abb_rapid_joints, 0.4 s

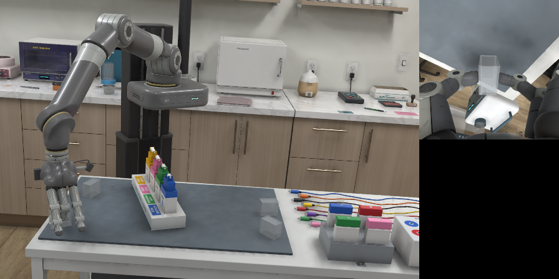R joints 53 65 2 67 -14 55 -64, 498 -538 39, 4 0 -100, 100 -4 4, 30, tips 0 -29 158, 30 122 160, 0 24 160, -30 124 157. Torso joints 891. Base. Camera 1775 -869 697, -80 52 -30, 53 85 6
MoveAbsJ [52.7,64.6,2.0,67.0,-14.3,54.9,-64.0], vmax, fine, tool0;
g_MoveTo 29.7;
Set_thumb [0.0,-28.9,157.8];
Set_index [30.3,121.8,159.6];
Set_middle [0.0,24.0,159.8];
Set_ring [-30.3,124.2,157.2];
Set_torso [890.8];
Set_base [0.0,0.0,0.0];

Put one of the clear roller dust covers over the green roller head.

MoveAbsJ [52.7,63.8,2.0,67.3,-14.5,55.4,-64.2], vmax, fine, tool0;
g_MoveTo 12.4;
Set_thumb [0.0,-23.8,156.2];
Set_index [30.3,110.5,168.1];
Set_middle [0.0,15.7,157.2];
Set_ring [-30.3,111.4,167.3];
Set_base [0.2,0.0,0.0];
